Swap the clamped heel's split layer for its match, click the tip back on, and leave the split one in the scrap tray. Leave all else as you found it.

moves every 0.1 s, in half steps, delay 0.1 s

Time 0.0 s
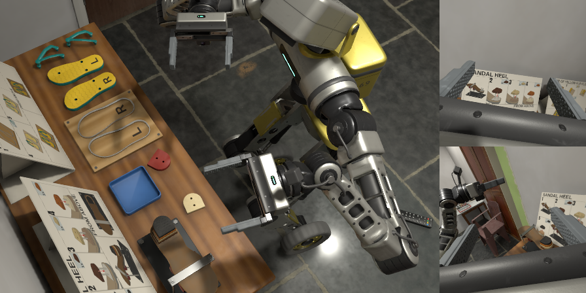C561 R500741432497507400401510503110e479796522 L507738352404507472472489595110e608783344

hold
B500500505
B500500519
L502500499 B500500537
B500500552
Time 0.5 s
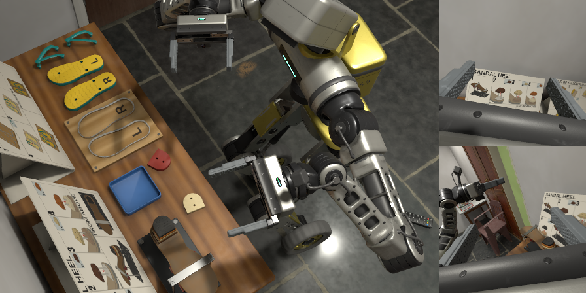C561 R501741429501507400401510500110e478796520 L512738350405507469468489594110e611783345

R503500496 B500500560
L502500499 B500500561
B500500557
B500500547
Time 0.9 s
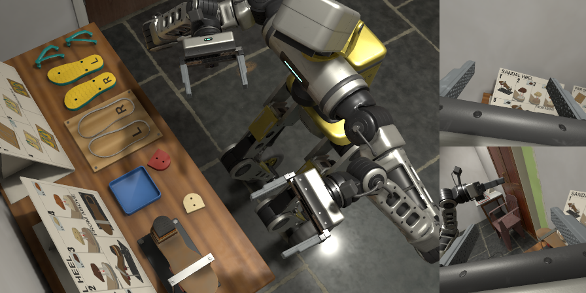C561 R511741415519507402402510482110e472796501 L535738339412507452452489587110e632784351

R499500503 B500500531
L498500501 B500500513
R496500502 L496500502
hold
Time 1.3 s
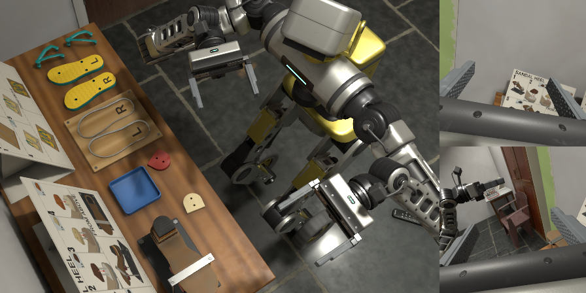C561 R516741410526507404404510474110e469796490 L546738336416507446445489583110e644784357

hold
hold
R484522495506496503460 L484522504502500499460
R467546490513492507460 L469546510501500497460
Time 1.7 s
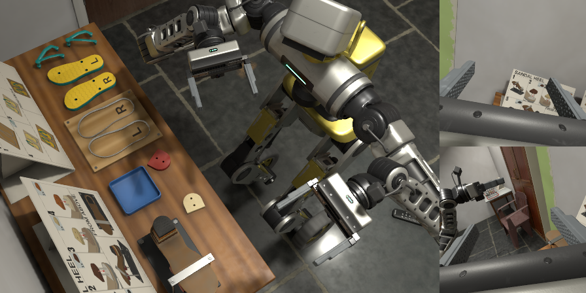C561 R515741410527507404404510474109e469796490 L545739336416507446445489583110e644784357

R451566486517490511472 L453566514501500497467
R443578483522488515500 L445578516503500496500e484506493
R436586483525488516500 L442584518503500496500e459536484
R434588484525486516500 L438586520503500496500
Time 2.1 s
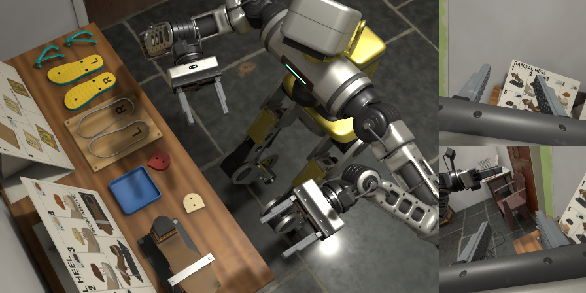C561 R504756407533524409406505468068e469801496 L535754339417510445445489583066e642784356

R434588484524486514500 L438588520502502495500
R436586483524488514500 L438586520502502495500
R434586484525488516500 L438588520503500494500
R434586484525486516500 L438588520503500494500
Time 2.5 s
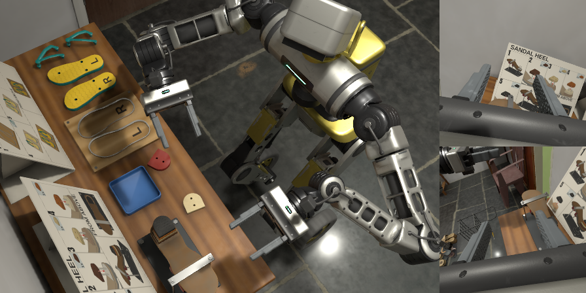C561 R490776403538544418409502459068e470803499 L521773344417514446445490583066e629798353

R434586484525486516500 L436584524506500490500
R435584485525488516500 L434580529507500484500e419554515
R435582485525488516500 L431570536511502478500e407540514
R439578488522488515500 L429564541514502472500
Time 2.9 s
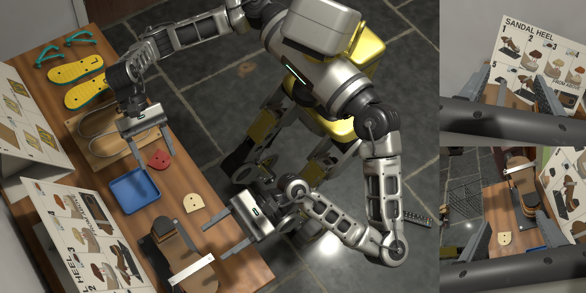C561 R475794399540562433414500450068e470800495 L507791349419524447444491582066e613811356

R451562490518490513500 L432552542517502468500
R465544494512494509500 L437540544517502465500
R482522496507498505500 L444532544517502465500
L451526543516502466500
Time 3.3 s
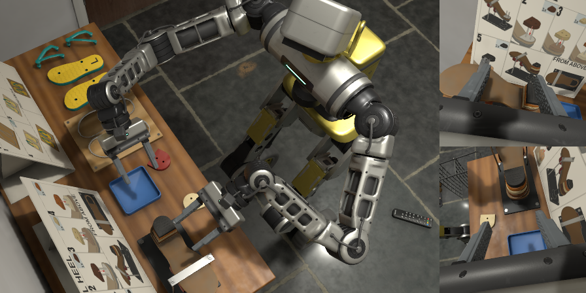C561 R466807398539573443417500444068e470797489 L492801358427549453443495582066e591813358

L453522539516502466500
R500500500 L457520537515502469500
L465516533513502477500
L476510522509500484500
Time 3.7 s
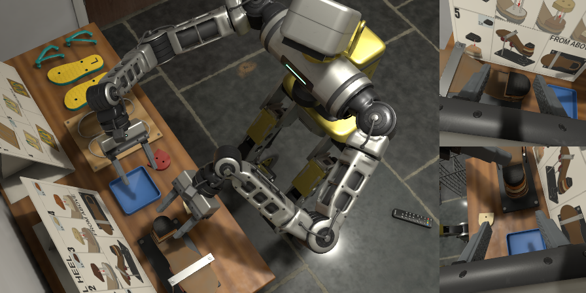C561 R465807397538573444417500444068e470797489 L482806367441570460444499583066e572807363

L488504511504500491500
hold
hold
hold
L496516500
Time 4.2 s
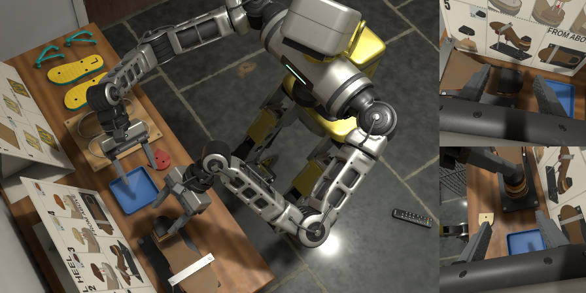C561 R465807397538573444417500444068e470797489 L480807369445575462444500583066e566805366

L493532499e505522509
L491542500
L492544502
L496538500
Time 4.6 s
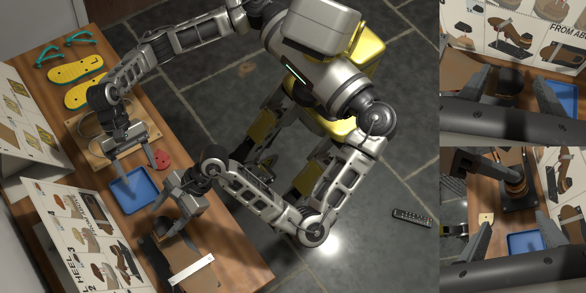C561 R465807397538573444417500444068e470797489 L479813369445575463444500583066e567808367

L499526498
L500514500
hold
hold
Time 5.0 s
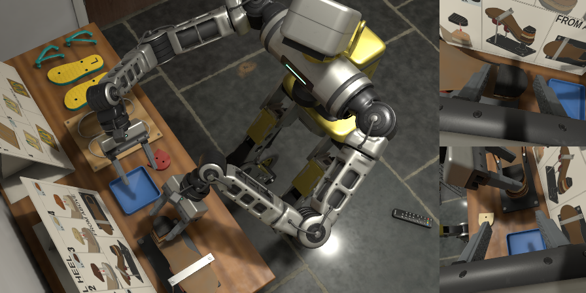C561 R465807397538573444417500444068e470797489 L478819369445574462444500583066e568811367

L500500500500500500460
L500500500500500500460
L500500500500500500460
L502500499500500500490
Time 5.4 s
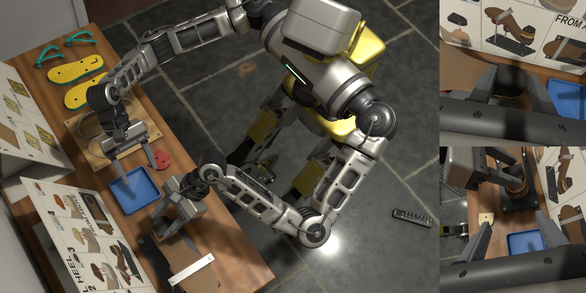C561 R465807397538573444417500444068e470797489 L478819370445574462444500583047e568811368

L502500499500500500490
L502500499500500500490
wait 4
L502492499
L502480499
L502462499
L505452497
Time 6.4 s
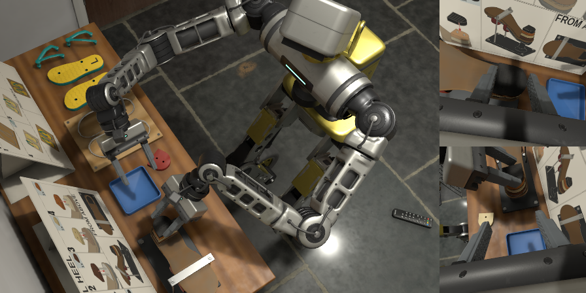C561 R465807397538573444417500444068e470797489 L478818369445575463444500583047e568811367

L529460486
R501502497 L559466474
R512504480 L581480465
R523510458 L593496458
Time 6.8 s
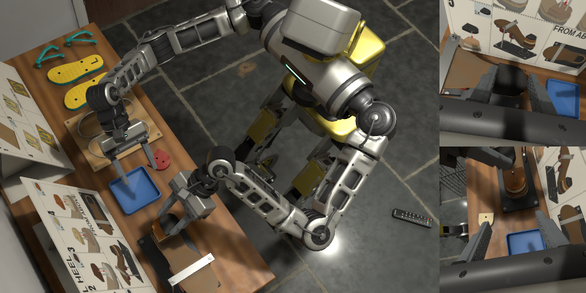C561 R465807397538573444417500444068e470797489 L485809367444574463444500583047e571807363

R533514436 L600504457e593518470
R542518422 L601504456e598514476
R544518419498500501500 L598504458e602504478
R542518422 L592506459e603498484
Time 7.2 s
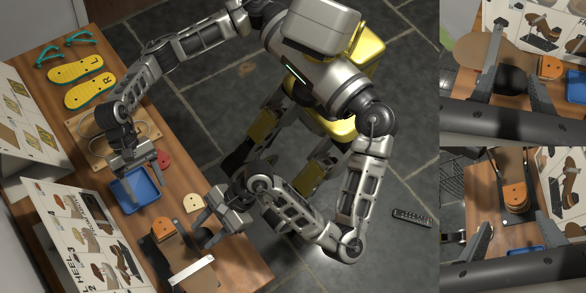C561 R472810384539573444417501444068e474796479 L506808357444574463444500583047e591810357

R533514439 L574504469
R523510458 L552502478
R510504481 L526500488
R502502495
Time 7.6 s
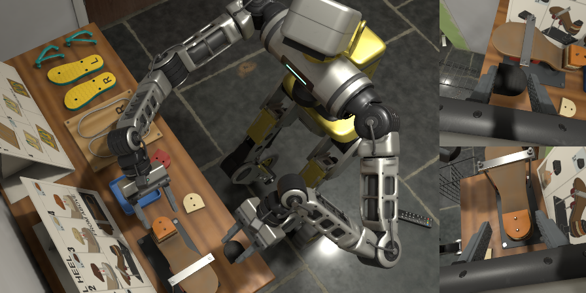C561 R480813371538573444417500444068e479794468 L522809351444574463444500583047e609809354

hold
R500500500 L500502500
R502502499
R503520494
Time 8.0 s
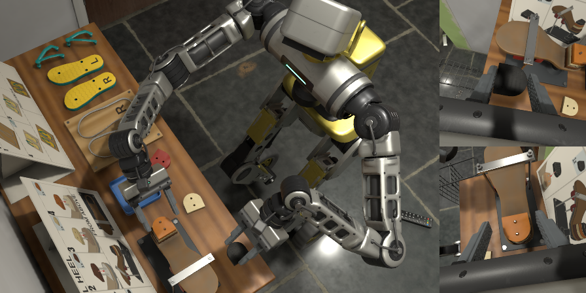C561 R480813370538573443417500444068e480794467 L523809350445574463444500583047e611809354

R504540491500502500500
R502544492
R501536497
R500520500
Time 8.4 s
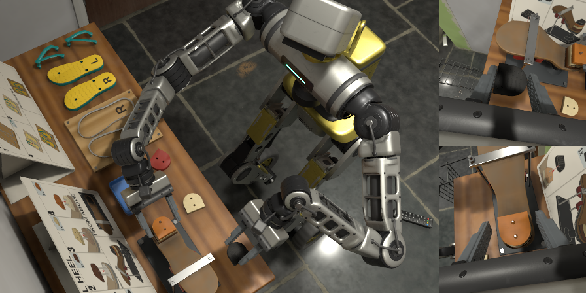C561 R481821369538573443417500445068e481797467 L523809350445574463444500583047e611809354

R500506500
hold
R500500500500500500460
R500500500500500500460
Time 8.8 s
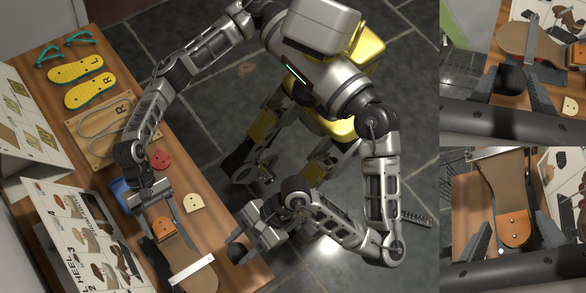C561 R481823369538573443417500445065e481798467 L523809350445574463444500583047e611809354

R500500500500500500460
R500500500500500500490
R500500500500500500490
R500500500500500500490
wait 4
R500478500
R503458501
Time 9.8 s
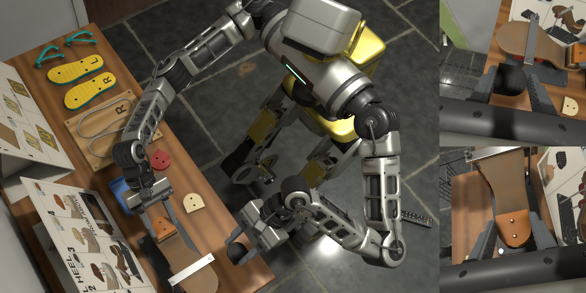C561 R481822369538573443417500445048e481798467 L523809350445574463444500583047e611809354

R523454505e497494499
R547464511
R574482514
R592500518
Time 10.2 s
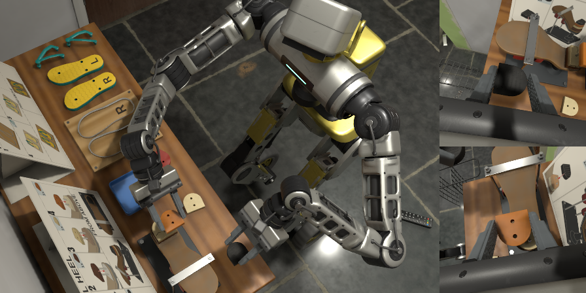C561 R488813370537573443417499445048e480797468 L523809350445574463444500583047e611809354

R597518520
R590530519
R574554514
R551578511
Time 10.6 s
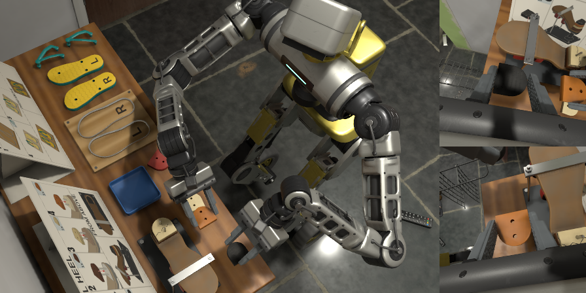C561 R508818374537573443417499445048e481805472 L523809350445574463444500583047e611809354

R526594506500498500500
R511598503
R503592501
R498580501
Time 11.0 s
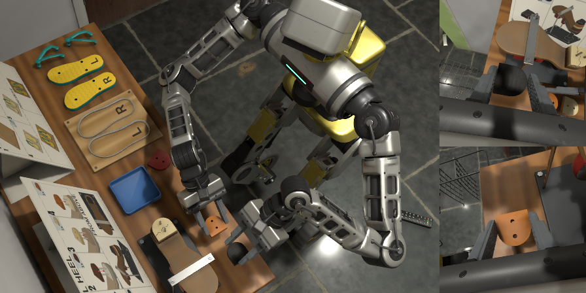C561 R513839375538573443417500444048e485815476 L523809350445574463444500583047e611809354

R498558501e516528507
R500536500
R500516500
R500504500
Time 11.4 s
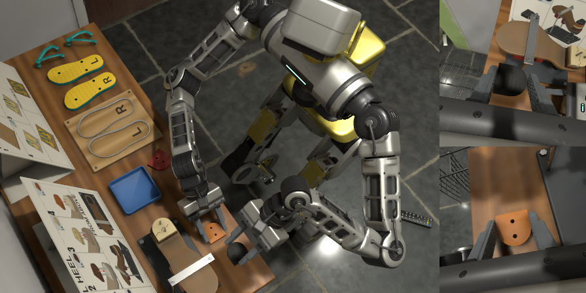C561 R513850375538573443417500444048e488821478 L523809350445574463444500583047e611809354

hold
hold
R500500500500500500522
hold
hold
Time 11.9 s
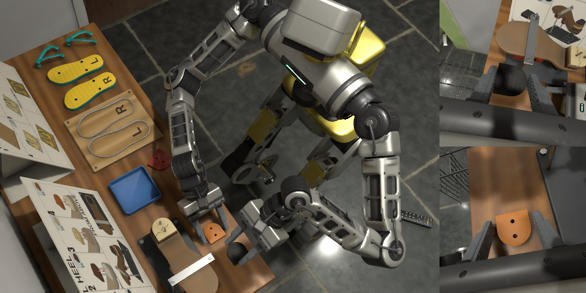C561 R513850375538573443417500444071e488821478 L523809350445574463444500583047e611809354

R500500500
R498488501
R498468501
R492444507
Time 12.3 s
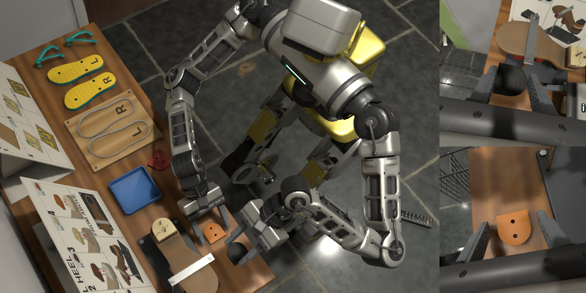C561 R513848375538573443417499444070e488821478 L523809350445574463444500583047e611809354

R484426516
R478414521
R474412523
R466416517
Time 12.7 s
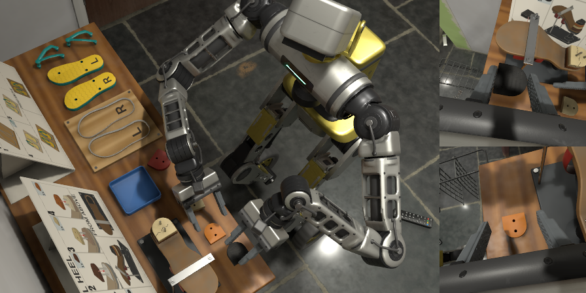C561 R509831379538573443417499444070e483815478 L523809350445574463444500583047e611809354

R453422510
R438436495502500499500
R425456480
R422478465
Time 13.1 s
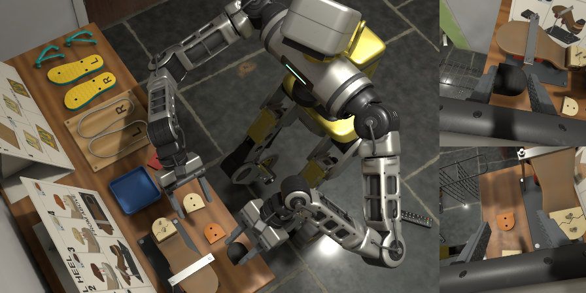C561 R498816380538573443417500444070e478805478 L523809350445574463444500583047e611809354

R423494460
R432502464
R449504473
R470504482
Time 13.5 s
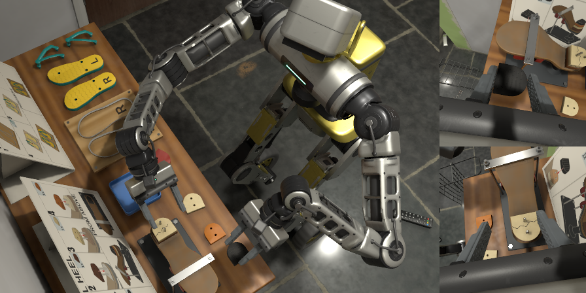C561 R482815372538573444417501444070e479797470 L523809350445574463444500583047e610809354

R488502491
R496500497
hold
hold
R503526494
